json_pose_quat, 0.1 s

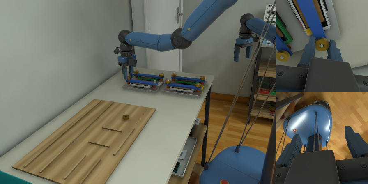R 243 -262 81, 0 0 -100, -26 -97 0, 94. L 624 334 60, 0 0 -100, 20 98 0, 29. Base. Camera -324 1152 567, 66 -61 -44, -70 -71 -6
{"right": {"position": [0.243, -0.262, 0.081], "rotation": [0.001, -0.992, 0.130, 0.001], "gripper": 0.094}, "left": {"position": [0.624, 0.334, 0.060], "rotation": [0.001, 0.099, 0.995, 0.001], "gripper": 0.029}, "base": [0.000, 0.000, 0.000]}

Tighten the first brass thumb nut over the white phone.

{"left": {"position": [0.625, 0.334, 0.060], "rotation": [0.001, 0.301, 0.954, 0.001], "gripper": 0.019}}
